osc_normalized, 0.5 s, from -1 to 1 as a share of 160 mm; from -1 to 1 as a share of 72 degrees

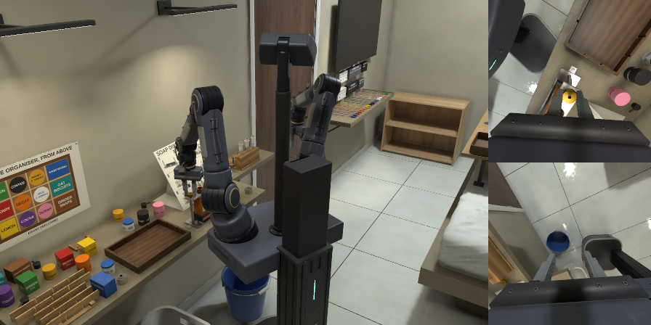R 401 -441 196, 0 0 -100, -100 -4 0, 55. L 350 182 154, 0 0 -100, 72 69 0, 25. Base. Camera -1052 829 982, 76 -50 -41, -56 -83 -2

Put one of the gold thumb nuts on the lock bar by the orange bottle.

[-0.002, -0.002, 0.000, 0.000, 0.000, 0.000, 0.00, -0.005, -0.001, -0.015, -0.008, -0.002, -0.305, 1.00, 0.000, 0.000, 0.000]
